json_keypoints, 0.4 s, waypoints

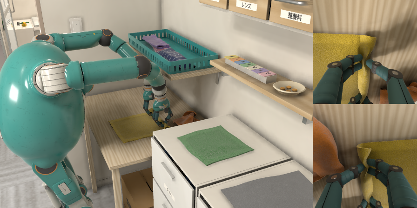R 536 -34 27, 12 3 -99, -99 1 -11, 4, tips 0 -9 141, 12 12 144, -12 12 144. L 535 101 27, 10 -3 -99, 99 0 10, 8, tips 0 12 144, 12 -13 146, -12 -13 146. Base. Camera -68 -1414 868, 34 83 -43, 92 -39 -3
{"right": {"points": [522.6, -38.0, 146.6, 548.4, -34.6, 28.8, 524.6, -34.3, 26.0], "thumb": [0.0, -9.3, 141.4], "index": [11.5, 11.9, 144.1], "middle": [-11.5, 11.6, 143.9]}, "left": {"points": [523.2, 104.6, 146.2, 549.0, 100.6, 28.2, 521.4, 100.5, 25.5], "thumb": [0.0, 11.8, 143.9], "index": [11.5, -13.0, 145.6], "middle": [-11.5, -13.2, 145.5]}, "base": [0.0, 0.0, 0.000]}

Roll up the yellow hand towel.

{"right": {"points": [522.7, -38.0, 146.1, 551.9, -34.6, 28.8, 521.1, -34.2, 25.2], "thumb": [0.0, -13.6, 144.4], "index": [11.5, 13.8, 145.5], "middle": [-11.5, 13.6, 145.6]}, "left": {"points": [523.0, 104.6, 145.6, 549.6, 100.6, 27.7, 520.3, 100.5, 24.8], "thumb": [0.0, 12.9, 145.1], "index": [11.5, -13.7, 146.0], "middle": [-11.5, -13.7, 145.8]}, "base": [-0.2, -0.1, 0.000]}
